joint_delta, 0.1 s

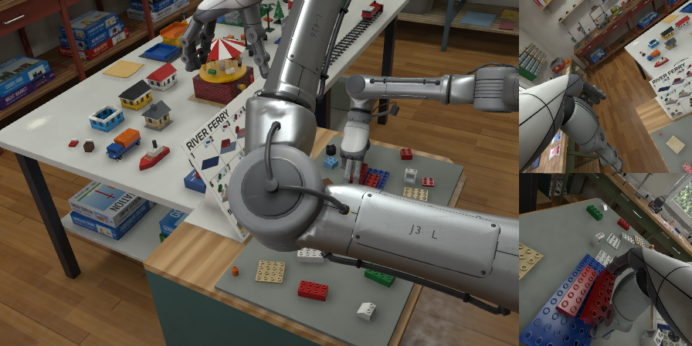R joints 32 52 -27 63 95 -84 -93, 588 -479 59, 0 -2 -100, -2 100 -2, 90, tips 10 -3 133, 26 103 135, 7 104 136, -11 47 60. L joints 88 25 -38 95 52 -116 67, 675 -5 599, 0 0 -100, -100 0 0, 104, tips 9 10 133, 25 -112 135, 6 -113 135, -11 -113 131. Torso joints 914. Base. Camera 293 661 957, 37 -71 -60, -90 -42 -6

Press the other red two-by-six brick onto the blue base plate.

R501490506474504509501485t499525501i498487501m500488500r500499500 B500500500
